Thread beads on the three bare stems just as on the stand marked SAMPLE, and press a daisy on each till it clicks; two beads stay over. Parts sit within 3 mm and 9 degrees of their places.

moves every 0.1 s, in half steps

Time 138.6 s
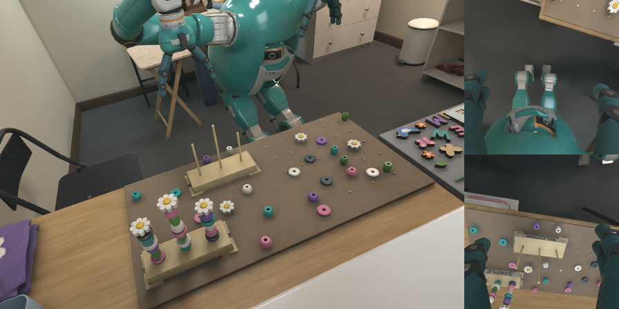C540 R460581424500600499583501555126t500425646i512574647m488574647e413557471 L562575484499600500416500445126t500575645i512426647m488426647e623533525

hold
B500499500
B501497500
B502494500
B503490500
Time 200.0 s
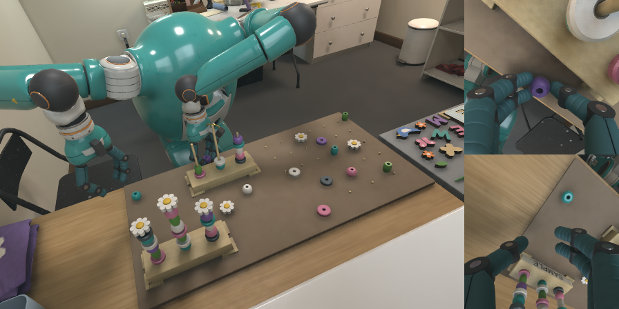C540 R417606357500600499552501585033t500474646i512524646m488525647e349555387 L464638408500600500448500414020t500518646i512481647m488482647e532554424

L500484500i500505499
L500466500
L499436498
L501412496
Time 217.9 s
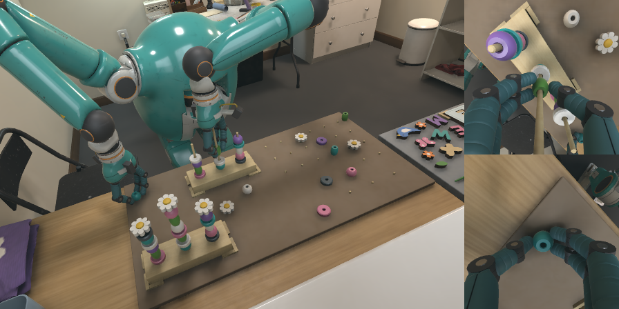C540 R416637375500600500540500592020t500481646i512518646m488518646e375520396 L476616392500600500472500404016t500517646i512485647m488484647e539547430

Lt500504500i500496500m500496500
Li500496500
Lm500498500
Lt500500499
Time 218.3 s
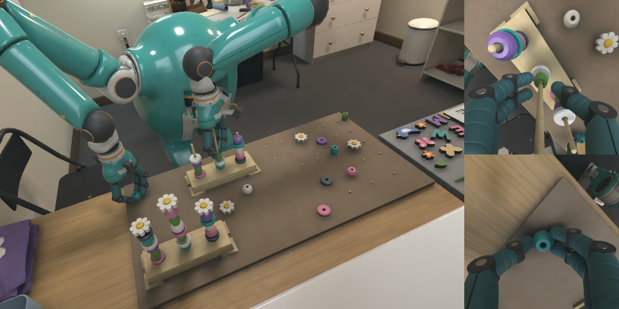C540 R416637375500600500540500592020t500481646i512518646m488518646e375520396 L476616392500600500472500404022t500521646i512482647m488481647e540547430

R500488500 L500488500
R502470499 L500474500
R514446504e463498535 L500452500
R532422508e445514531 L502434499
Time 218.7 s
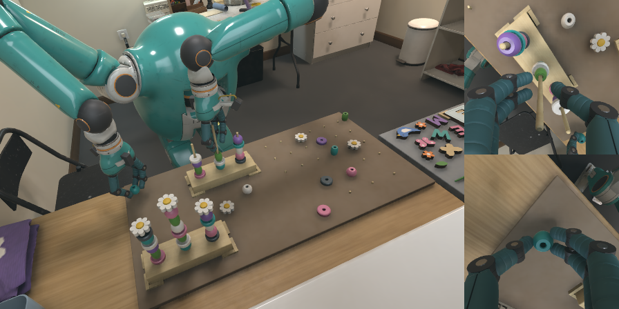C540 R418629375500600500540501592020t500481646i512518646m488518646e371520401 L476609392500600500472500404022t500520645i512481647m488481647e539544431

R552414512t500504498e444532504 L515436499500496500500
R567418512m500496499e463542470 L531452498500490500500t500502501i500498500m500498500
R575424511t500505498i500497499m500495499e499526458 L558472496500484500500t500508501i500492500m500492500
R580430513e531504460 L580488494502478499500t500508500
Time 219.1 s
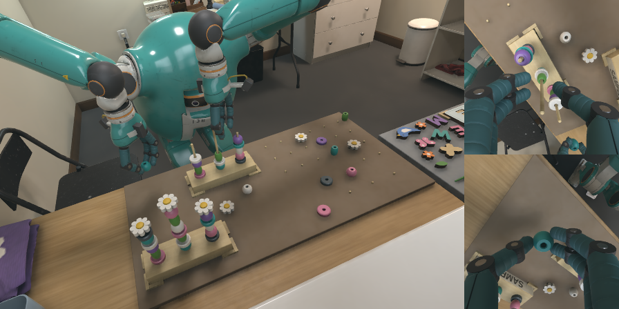C540 R432611378500600499540501591019t500482645i512518646m488518647e364526398 L485600392500600500481500402031t500524646i512477647m488477647e544539436

R585436516e552490466 L596502489502476499500
R590440517e565482472 L599514482500474500500
R592444518e575478477 L597522474500474500500
R592450518e578480481 L594528467500476500500
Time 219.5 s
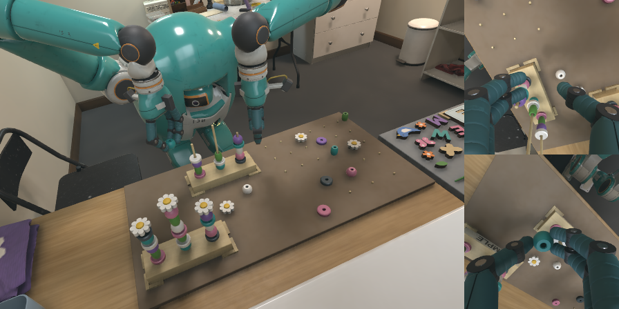C540 R452598383499600500540501591019t500482645i512518646m488518647e378522392 L506603387499600500500500400038t500528645i512473647m488473647e555542442

R579464516e566488482 L589532456499476498500
R556482511e547498482 L584536447499474498500
R531494504e525504487 L577540441499474498500
R511498501t500503499i500498500m500496499e508504493 L569542435500476500500
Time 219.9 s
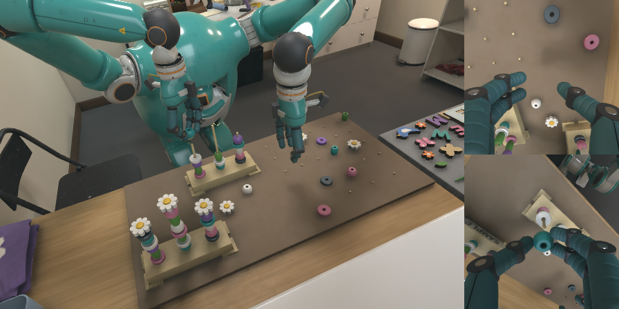C540 R463595385500600500540500592019t500482645i512518646m488518647e390520389 L524611376500600501519501402038t500528645i512473647m488473647e559548442

L561544429498476501500
L555546425497474499500
L549552427499474498500
L542554429499476498500
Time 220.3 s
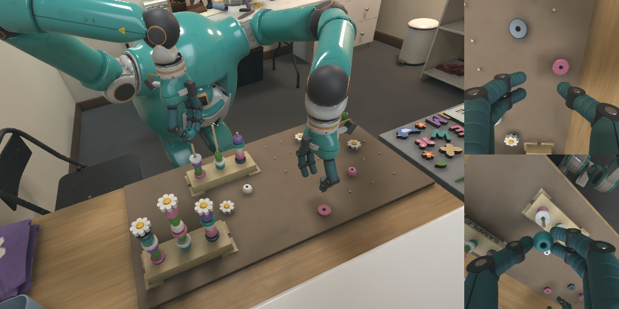C540 R463594385500600500540500592019t500482645i512518647m488518647e389520388 L536622360499600501537501407038t500528645i512473647m488473647e553558434

L530548444497478499500
L516538465497482499500
L507524483497488499500
hold
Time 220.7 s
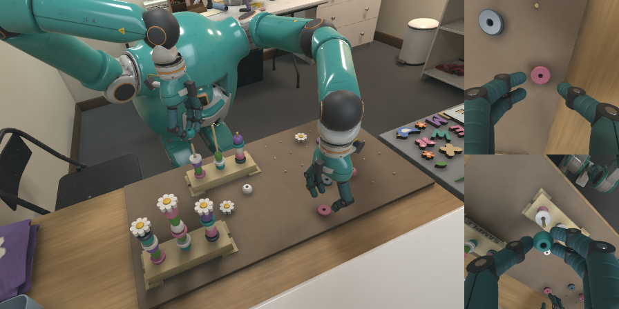C540 R463594385500600500540500592019t500482645i512518647m488518647e389520388 L540629354500600500548500412038t500528645i512473647m488473647e546566428

hold
L500500500
hold
R497510503 L500518500
R494524508e497514484 L499544503i500502499m500501500
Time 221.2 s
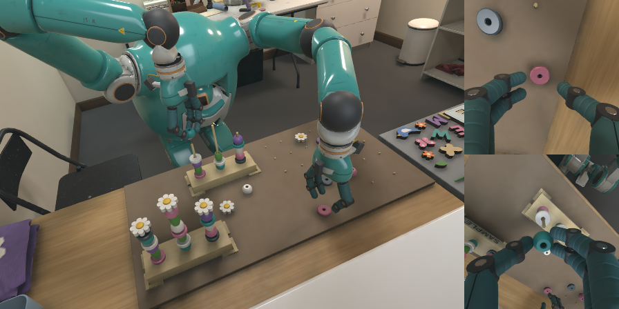C540 R463595385500600500540500592019t500482645i512518647m488518647e389521388 L540630354500600500548500412038t500528645i512473647m488473647e547566428

R494530508e497520478 L499554503t500491500i500506499m500505500
R497528505e500518481 L500542500t500490500i500506500
R499524503e503516484 L499524498t500495500m500505500
R498524501e504514486 Lt500496500i500505500m500505500
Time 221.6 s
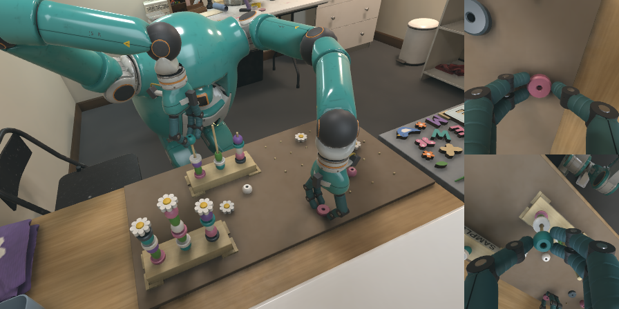C540 R462601386500600500540500592019t500482645i512518647m488518647e389524384 L540638354500600500548500412027t500521646i512478647m488477647e547571428

R499528498e506514485 Lt500499500i500501500m500501500
R499532498e506522479 Lt500495498i500503499m500503499
R500534500e505524477 Lt500494498
R500534500i500499500e505524477 Li500504499m500504499
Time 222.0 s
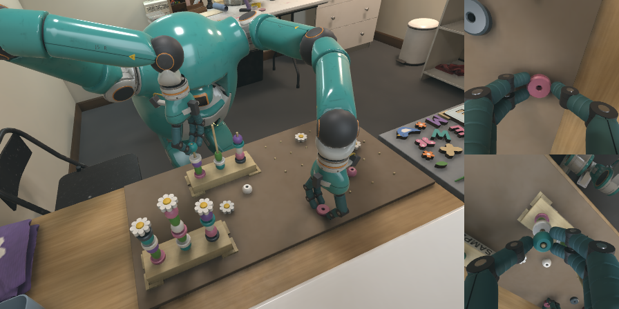C540 R462607386500600500540500592019t500482645i512518647m488518647e390528380 L540639354500600500548500412026t500520645i512478647m488477647e547571428

R500528500498500501500t500502500m500498500e505518484 Li500505499
R500520500t500499500i500501500m500501500
R500510500500500500500t500498500i500502500m500502500 L500506500t500496499i500504499
Rt500497500i500503500m500503500
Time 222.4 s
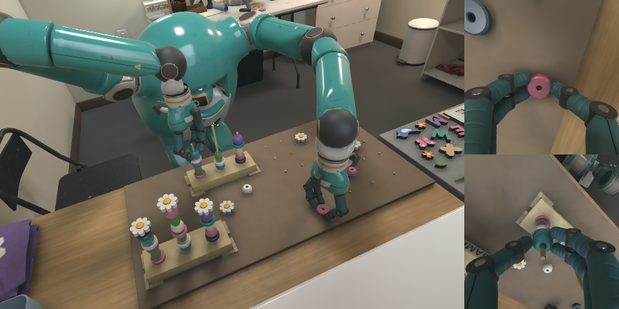C540 R462612386500600499540501592022t500480645i512519647m488519647e391531378 L540639354500600500548500412025t500519645i512478646m488477646e547571428

Ri500503500m500503500
Ri500503500
Rt500499500
R501490497i500501500 L501502497
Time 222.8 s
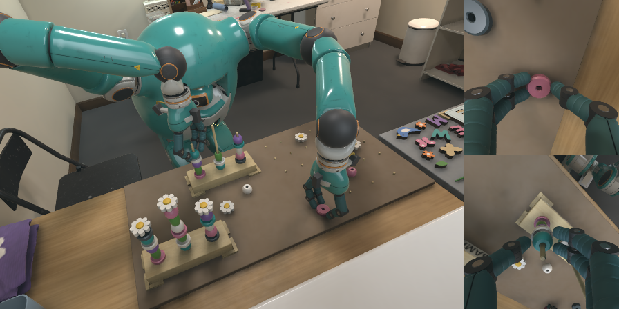C540 R462612386500600500540500592027t500478645i512522647m488522647e391531378 L540639354500600500548500412025t500520645i512478646m488477646e547571428

R499476496 L501496497
R493454492 L500484500
R484434482 L498472501500498500500
R471426470t500497500i500502500m500503500 L491454505500496500500
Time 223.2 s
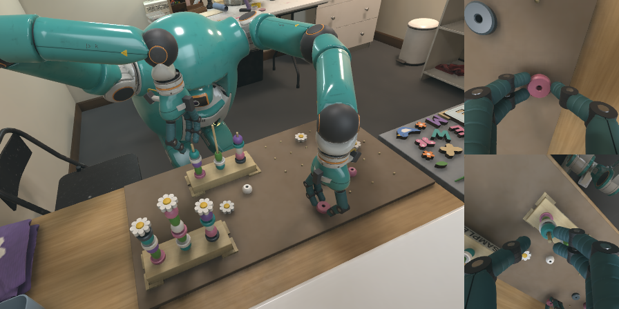C540 R459601383500600499540500592027t500477645i512522647m488522647e386531379 L539634354500600500549500413025t500520645i512478646m488477646e547569428

R456432456 L477438514500496500500
R443450441 L459426524500496500500
R434472433 L446428533500496500500
R431496432 L435432538500496500500
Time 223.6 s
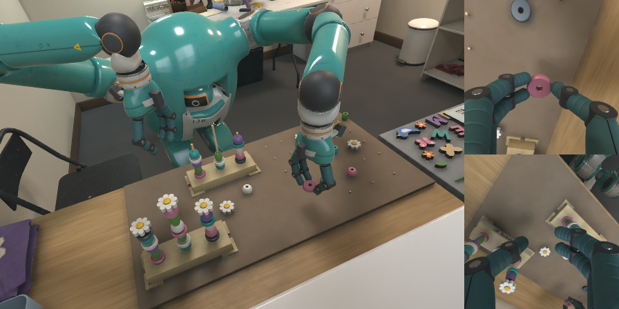C540 R446591371500600500541500591033t500475645i512524647m488525647e373537380 L530619360500600499551499414025t500520645i512479646m488477646e550559431

R434520433 L429438540e500444519
R443542443 L428442543503496501500
R456560458 L424444544503496501500
R475558475 L424448544500496500500
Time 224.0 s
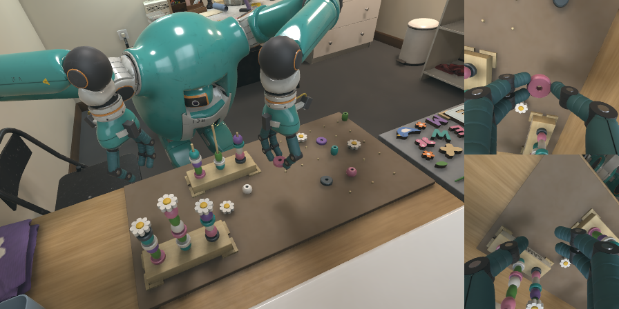C540 R435601359500600500541500591033t500475645i512524647m488525647e363547379 L513606369500600499553499415025t500520645i512479646m488477646e549548435

R490546489 L425450546500496500500
R497528497 L423452547503496501500
L420452545503496501500
R500502500 L420456545
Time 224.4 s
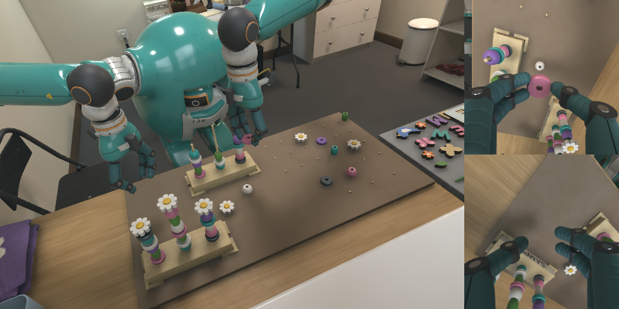C540 R434606358499600500541501591033t500475645i512524647m488525647e362549378 L496596379500600500556500417025t500520645i512479646m488478646e545539436

R500500500 L419458548500496500500
L421460547500496500500
L422464545501496502500
L436476536
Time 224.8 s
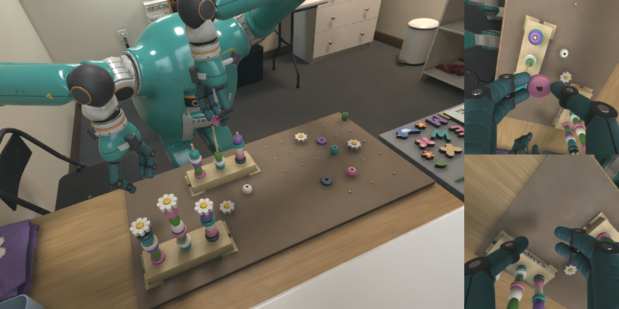C540 R434606358499600499541501591033t500475645i512524647m488525647e362549378 L481588387500600500558500419025t500520645i512479646m488478646e537532437

L456488525500498500500
L477496514
L491500505
L498500501501500502500
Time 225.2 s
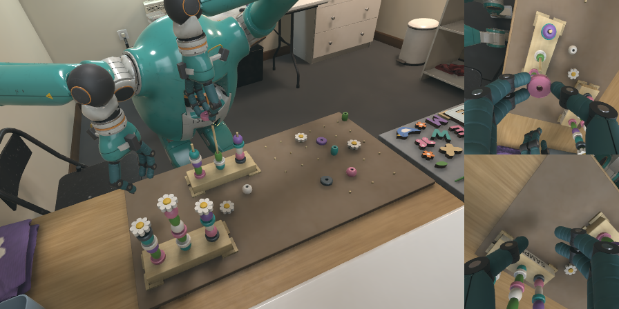C540 R434606358499600499541501591033t500475645i512524647m488525647e362549378 L475587391500600500559499419025t500520645i512479646m488478646e534530437

hold
hold
L505508503
L513522506
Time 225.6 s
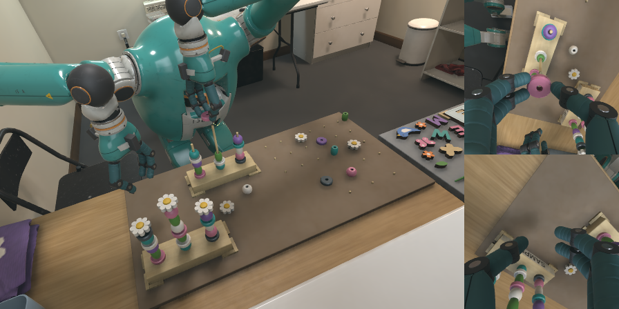C540 R434606358500600499541501591033t500475645i512524647m488525647e362549378 L475588392500600500559500419025t500520645i512479646m488478646e534531437

L513528506
L507526502
L502524499
L500524500
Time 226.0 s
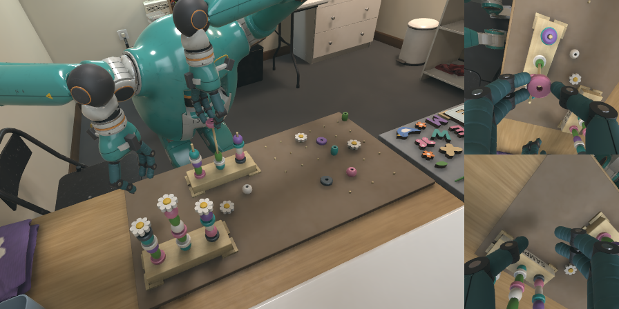C540 R434606358500600499541501591033t500475645i512524647m488525647e362549378 L477594392500600500559500419025t500520645i512479646m488478646e537533437

L498536501
L500552500
L500560500
L500562500
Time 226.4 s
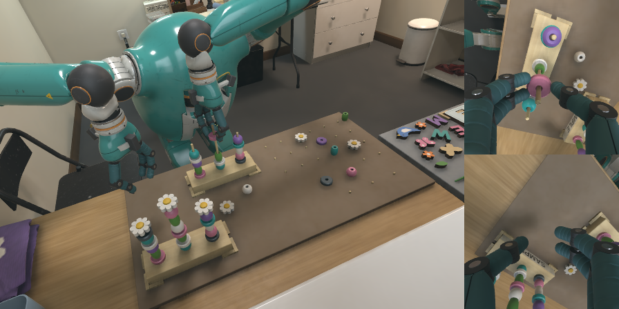C540 R434606358500600499541501591033t500475645i512524647m488525647e362549378 L477605392500600500559500419025t500520645i512479646m488477646e538537434

L501560502
L501554502m500504499
L500540500t500498500i500502500m500502500
L500524500t500501500i500499500m500499500
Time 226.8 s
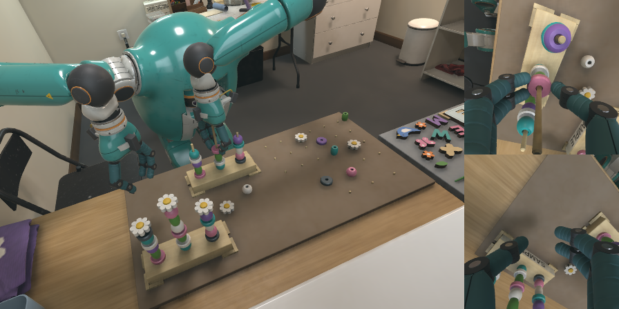C540 R434606358499600499541501591033t500475645i512524647m488525647e362549378 L477615392500600500559500419026t500520646i512478646m488477647e539542432

L500510500t500502500i500498500m500498500
Lt500503500i500497500m500497500
hold
Lt500503500i500499500m500499500
Lm500501500
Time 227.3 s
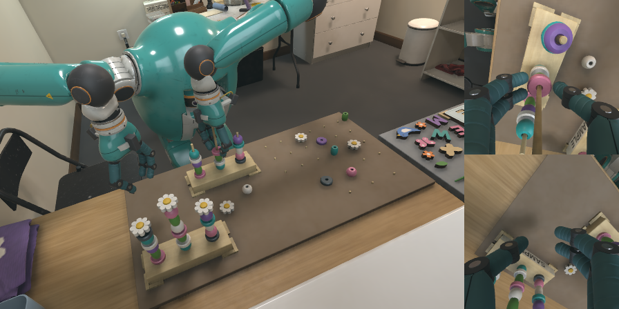C540 R434606358500600499541501591033t500475645i512524647m488525647e362549378 L477616392500600500559500419031t500523646i512476646m488475647e539543432

R500492500t500491500i500509500m500508500 L500488500t500502500m500501500
R497480499t500486500i500514500m500513500 L500472500
R489462491 L502450499
R475442483m500507499 L504434501
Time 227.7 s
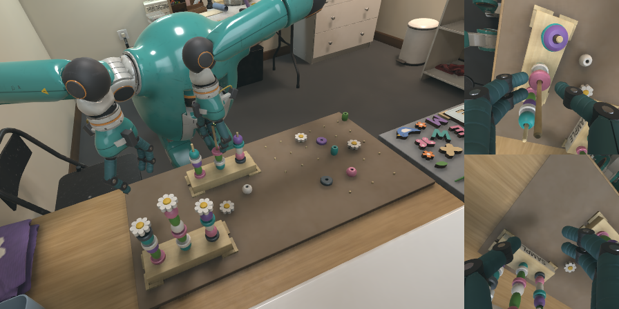C540 R433602358500600499541501591054t500463646i512535647m488535647e361549379 L477610392500600500559500419033t500525646i512476646m488475647e539540433

R461438473500498500500 L519436506
R451448466 L542454513t500501500i500499500
R456470468500500500500 L570478521t500503500i500497500m500498500
R470492478 L592496524
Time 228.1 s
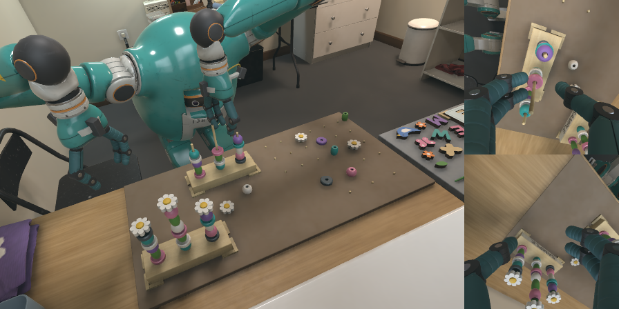C540 R424591351500600500540500591060t500461645i512538647m488538646e357553380 L486600395500600499559500419034t500526646i512475647m488475647e546536439

R484502490 L606510520m500498500
L609522512
L608530500e564524546
L606536488e551526538
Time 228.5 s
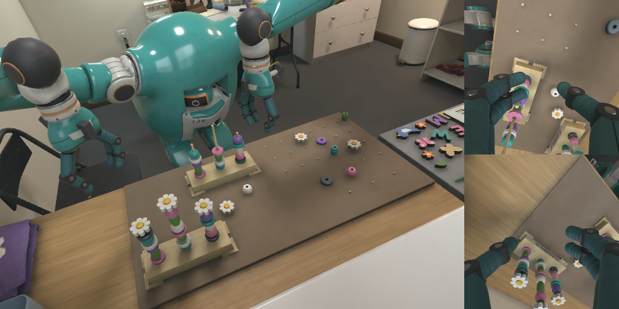C540 R422591350500600500540500591060t500461645i512538647m488538646e356555380 L509604398500600499559500419038t500528646i512473647m488473647e562540450

L602540477
L598544465
L592548455
L586550448
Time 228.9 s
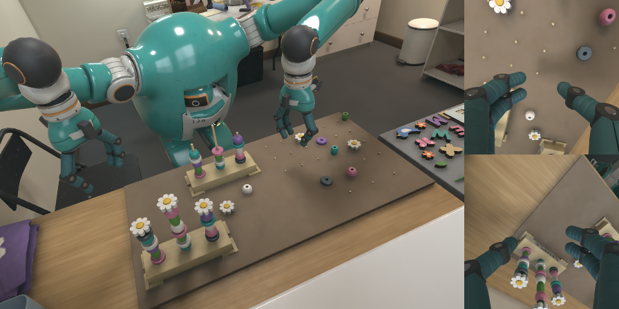C540 R422591350500600499540501591060t500461645i512538647m488538646e356555380 L531613391499600500559500419038t500528646i512473647m488473647e570548454

L579554444
L572558443
L554554453
L530544471
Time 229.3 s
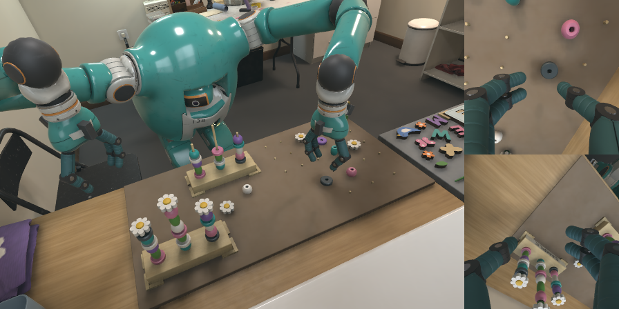C540 R422591350500600499540501591060t500461645i512538647m488538646e356555380 L546625380499600500559501419038t500528646i512473647m488473647e570558450

L512526485
R500500500 L504510494e497498497
hold
hold
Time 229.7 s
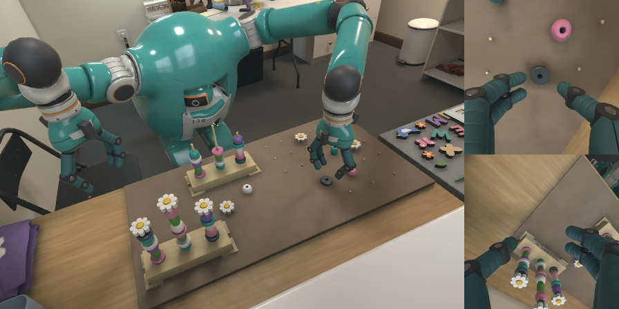C540 R422591350500600499540501591060t500461645i512538647m488538646e356554380 L548629378500600500559500419038t500528646i512473647m488473647e569559448

L498504501
L498526501
L500550500t500495500i500504500m500504500
L500550500t500494500i500510500m500505500
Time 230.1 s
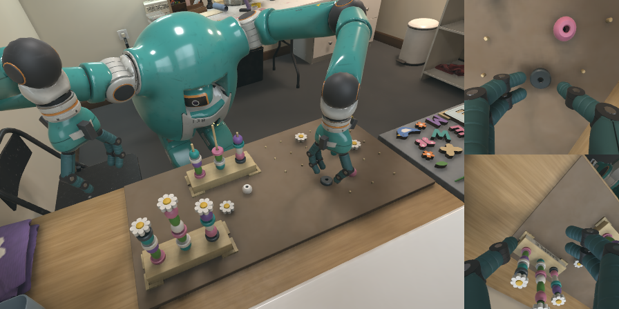C540 R422591350500600500540501591060t500461645i512538647m488538646e356554380 L547634378500600500559500419037t500527646i512473647m488474647e569562448

L500536500t500494500i500505500m500505500
L500518500t500494500i500505500m500505500
Lt500495500i500504500m500505500
Lt500499499i500501500m500502500
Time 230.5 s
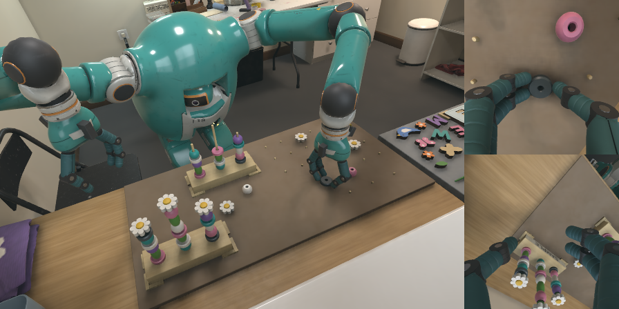C540 R422591350500600499540501591060t500461645i512538647m488538646e356554380 L547638378500600499559499419027t500522646i512480647m488478647e570564447

Lt500496498i500502499m500503499
Lt500494498i500503499m500504499
Lm500504499
hold
L500500500i500503499
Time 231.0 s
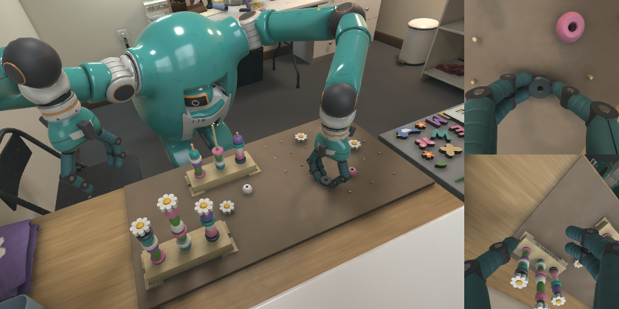C540 R422591350500600500540501591060t500461645i512538647m488538646e356554380 L547638378500600500559500419025t500521645i512480646m488478646e570564447

L500492500
L500476500
L498460501
L486440503
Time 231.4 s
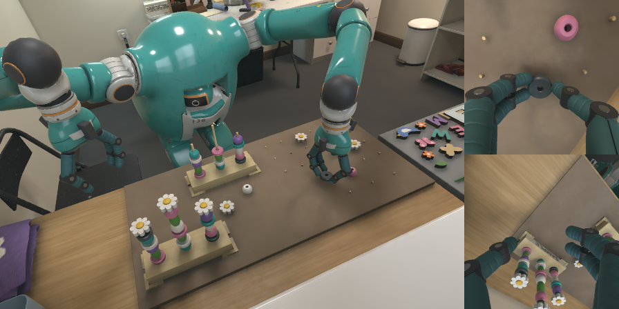C540 R422591350500600500540501591060t500461645i512538647m488538646e356554380 L547632378500600500559500419025t500521646i512480646m488478647e570562448

L470424504
L449418504
L432420506
L418426506e466450486
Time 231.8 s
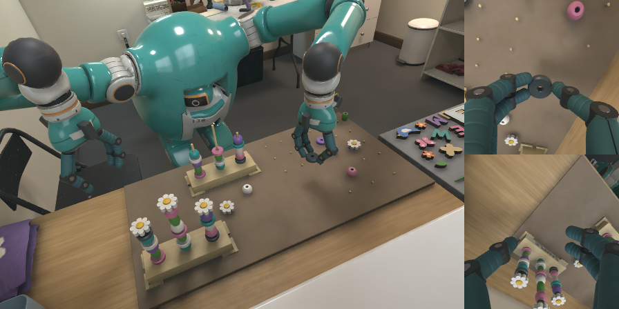C540 R422591350500600500540501591060t500461645i512538647m488538646e356554380 L535615379500600499559499419025t500521646i512480646m488478647e566553448

L412432508e463454485
L408438509e460462480
L406444510e456466477
L404450509e450464477
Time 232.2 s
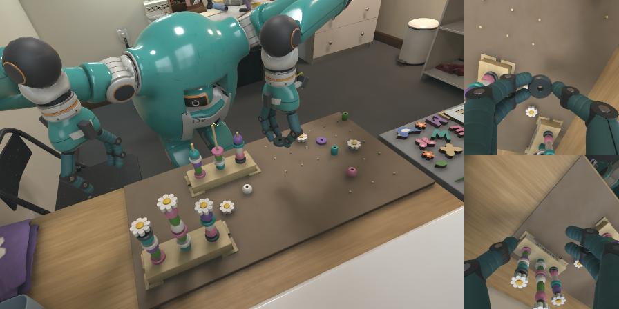C540 R422591350500600499540501591060t500461645i512538647m488538646e356554380 L515602381500600500559500419025t500521645i512480646m488478647e558544443

L402454509e446466476
L399458508e443474473
L398460509e436474473
L396466509
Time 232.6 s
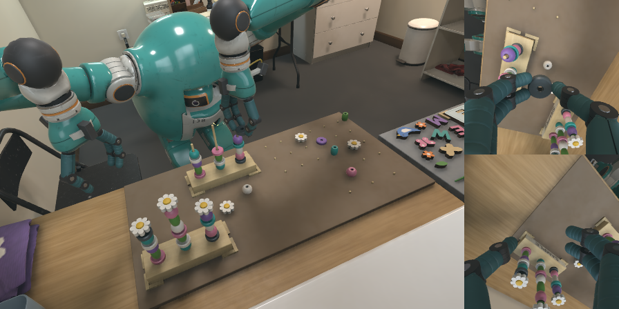C540 R422591350500600500540501591060t500461645i512538647m488538646e356554380 L493593383500600500559500419025t500521645i512480646m488478647e545537438

L394472510
L392482511
L394490510
L406506508
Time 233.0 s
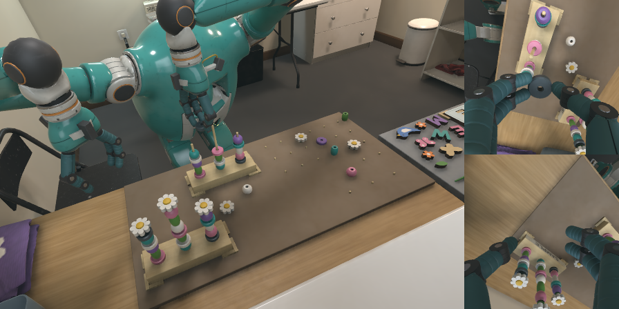C540 R422591350500600500540501591060t500461645i512538647m488538646e356554380 L472589384500600500559500419025t500521646i512480646m488478647e529534433

L424522506
L453530505
L480530502
L494520500
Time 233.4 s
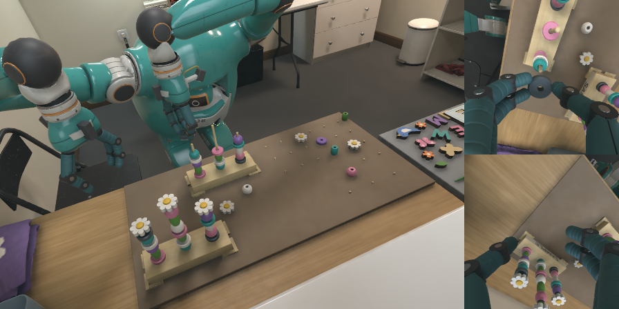C540 R422591350500600500540501591060t500461645i512538647m488538646e356554380 L461595385500600500559500419025t500521646i512480646m488478647e521536430

L498508501
hold
hold
L508514504
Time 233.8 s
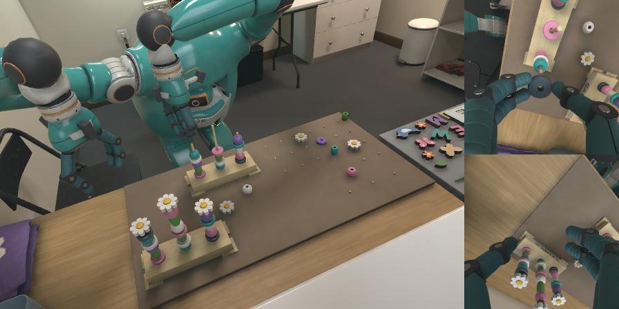C540 R422591350500600500540501591060t500461645i512538647m488538646e356554380 L460596386500600500559500419025t500521646i512480646m488478647e521536429

L513528508
L511530507
L505526503
L500524500
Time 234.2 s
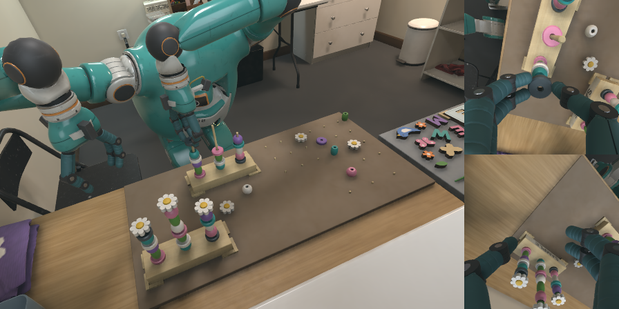C540 R422591350500600500540501591060t500461645i512538647m488538646e356555380 L462602387500600500559500419025t500521646i512480646m488478647e524538429

L500524500
L501524502
L501522502t500497499
L500516500t500499500i500501500m500501500
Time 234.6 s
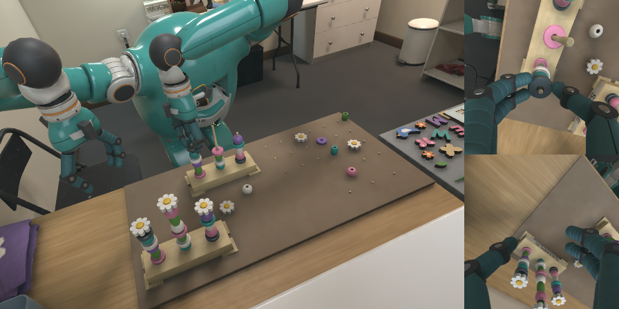C540 R422591350500600500540501591060t500461645i512538647m488538646e356555380 L462607387500600500559500419025t500521646i512480646m488478647e524540428

L500512500t500501500i500499500m500499500
L500506500t500502500i500497500m500498500
Lt500503500i500496500m500496500
Li500497500m500497500
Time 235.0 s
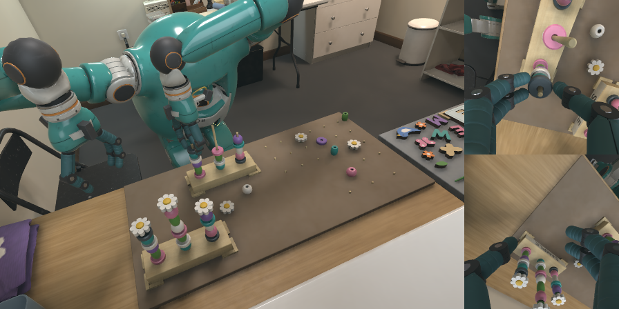C540 R422591350500600500540501591060t500461645i512538647m488538646e356555380 L462608387500600500559500419030t500524646i512477646m488476647e524541428

Lt500502500m500499500
L500496500
L501484497500496500500i500499500m500501500
L503468495500490500500
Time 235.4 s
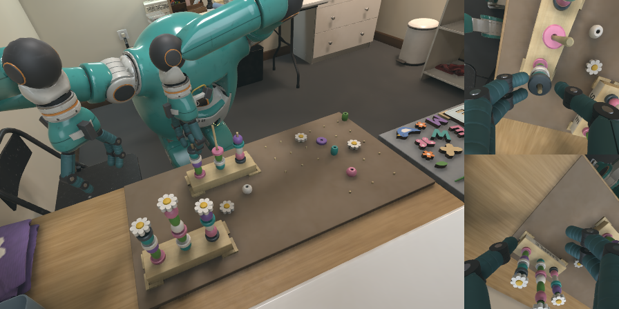C540 R422591350500600500540501591060t500461645i512538647m488538646e356555380 L462606387500600500561500421033t500525646i512476646m488475647e524540428

L510456486500486500500
L520456472500484500500
L535476459500484500500
L547504451500484500500
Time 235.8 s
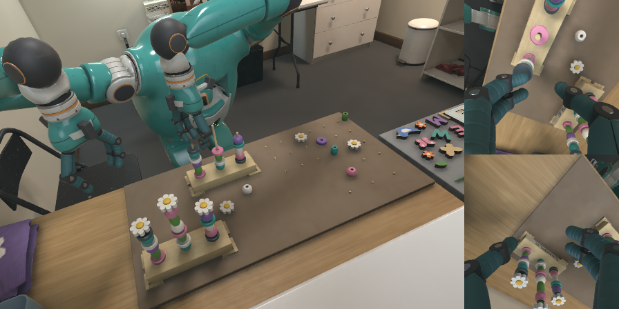C540 R422591350500600499540501591060t500461645i512538647m488538646e356554380 L468599380500600500570500428033t500525646i512476646m488475647e524538429

L563534454500484500500
L572554463500484500500
L575568479500482500500
L573578493499482498500
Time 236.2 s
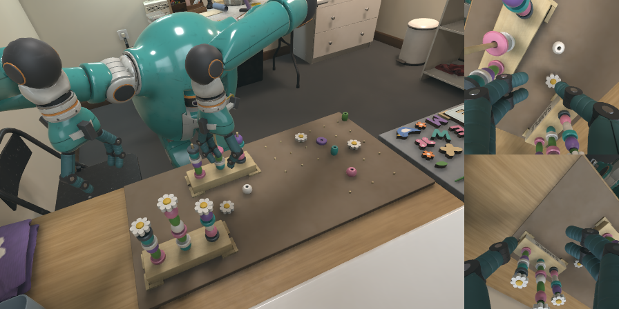C540 R422591350500600500540501591060t500461645i512538647m488538646e356555380 L484611373500600500578500438033t500525646i512476646m488476647e532545428

L566582503499484498500e547524508
L556578509500484500500
L536562507500486500500
L518544504500490500500
